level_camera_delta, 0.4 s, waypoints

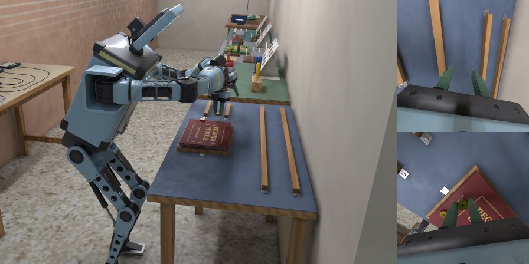R 127 684 1898, 1 100 -2, 77 -2 -63, 25. L 219 649 2105, 46 89 3, 83 -42 -36, 44. Base. Camera 778, 1 39 92, 100 -4 0

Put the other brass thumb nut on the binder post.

R500507500500500500475 L500500500 B500500500
